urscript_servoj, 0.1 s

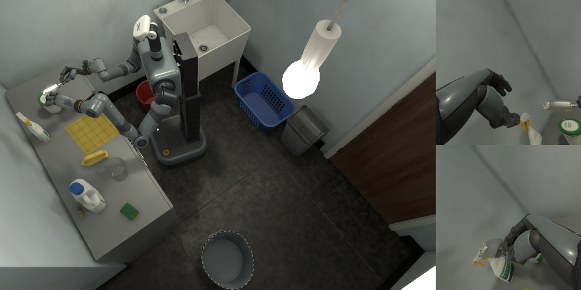R joints 15 15 -29 130 -28 -75 124, 582 -114 321, 82 53 -22, 53 -85 -7, 0, tips 17 37 123, 23 46 120, 6 57 124, -14 42 56. L joints 39 23 0 128 41 -74 20, 590 105 450, 52 -52 -68, -65 27 -71, 53, tips 17 -12 124, 27 -82 125, 6 -81 125, -16 -82 121. Torso joints 692. Base. Camera 226 1073 1711, -21 -34 -92, -92 38 7
servoj([0.2647, 0.2556, -0.5040, 2.2667, -0.4959, -1.3024, 2.1690]) # right
rq_move(255) # right
set_thumb([0.017, 0.037, 0.123]) # right
set_index([0.023, 0.046, 0.120]) # right
set_middle([0.006, 0.057, 0.124]) # right
set_ring([-0.014, 0.042, 0.056]) # right
servoj([0.6751, 0.3987, 0.0044, 2.2353, 0.7145, -1.2919, 0.3511]) # left
rq_move(113) # left
set_thumb([0.017, -0.012, 0.124]) # left
set_index([0.027, -0.082, 0.125]) # left
set_middle([0.006, -0.081, 0.125]) # left
set_ring([-0.016, -0.082, 0.121]) # left
set_torso([0.692])
set_base([0.000, 0.000, 0.0000])

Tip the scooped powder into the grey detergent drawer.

servoj([0.2644, 0.2555, -0.5045, 2.2678, -0.4969, -1.3025, 2.1692]) # right
set_thumb([0.024, 0.078, 0.099]) # right
set_index([0.023, 0.034, 0.113]) # right
set_middle([0.006, 0.028, 0.103]) # right
set_ring([-0.013, 0.042, 0.056]) # right
servoj([0.6750, 0.3987, 0.0048, 2.2364, 0.7146, -1.2924, 0.3514]) # left
rq_move(112) # left
set_thumb([0.017, -0.011, 0.124]) # left
set_index([0.027, -0.081, 0.125]) # left
set_middle([0.006, -0.081, 0.124]) # left
set_base([0.000, 0.000, 0.0883])
